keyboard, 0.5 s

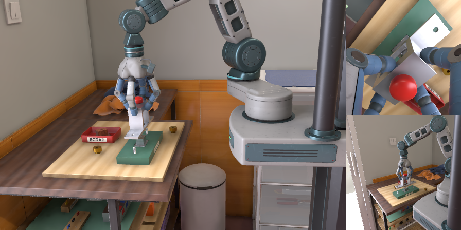R -123 339 1129, 0 100 0, -98 0 19, 37, tips 0 -28 155, 45 0 157, 0 28 156, -47 0 157. Base. Camera 502, -1 31 95, 100 4 0

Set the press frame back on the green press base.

> f8 s4 q1 x15 index -1 0 -1 middle -1 1 0
